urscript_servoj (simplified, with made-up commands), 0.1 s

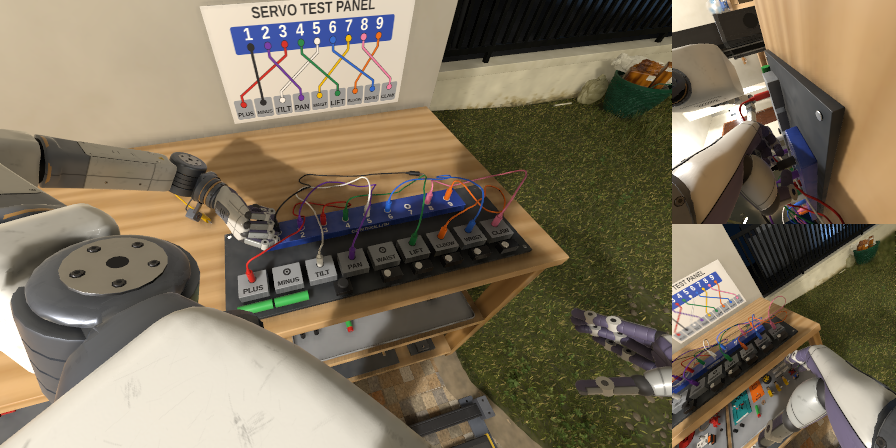R joints 14 67 -24 128 -91 40 -129, 426 -143 106, -21 82 -53, 98 15 -15, 96, tips 15 -12 123, 21 106 124, 4 106 125, -13 107 122, -28 104 102. L joints 64 105 -103 105 -12 67 -19, 329 393 46, 73 -54 -42, 60 80 2, 10, tips 17 -29 106, 18 -65 108, 6 -43 73, -10 -41 63, -22 -40 57. Torso joints 617. Base. Head 40 50. Camera 109 49 523, 49 41 -77, 64 -77 0
right: servoj([0.2431, 1.1709, -0.4272, 2.2278, -1.5906, 0.7068, -2.2568])
right: rq_move(0)
right: set_thumb([0.015, -0.012, 0.123])
right: set_index([0.021, 0.106, 0.124])
right: set_middle([0.004, 0.106, 0.125])
right: set_ring([-0.013, 0.107, 0.122])
right: set_little([-0.028, 0.104, 0.102])
left: servoj([1.1174, 1.8380, -1.7951, 1.8351, -0.2061, 1.1673, -0.3380])
left: rq_move(227)
left: set_thumb([0.017, -0.029, 0.106])
left: set_index([0.018, -0.065, 0.108])
left: set_middle([0.006, -0.043, 0.073])
left: set_ring([-0.010, -0.041, 0.063])
left: set_little([-0.022, -0.040, 0.057])
set_torso([0.617])
set_base([0.000, 0.000, 0.0000])
set_head([0.6965, 0.8742])

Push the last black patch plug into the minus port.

right: servoj([0.2420, 1.1712, -0.4269, 2.2273, -1.5895, 0.7060, -2.2585])
left: servoj([1.1149, 1.8781, -1.7662, 1.8543, -0.2093, 1.1902, -0.3053])
left: rq_move(228)
left: set_index([0.017, -0.065, 0.108])
left: set_middle([0.006, -0.044, 0.073])
left: set_ring([-0.010, -0.041, 0.065])
left: set_little([-0.022, -0.040, 0.058])
set_head([0.6938, 0.8727])
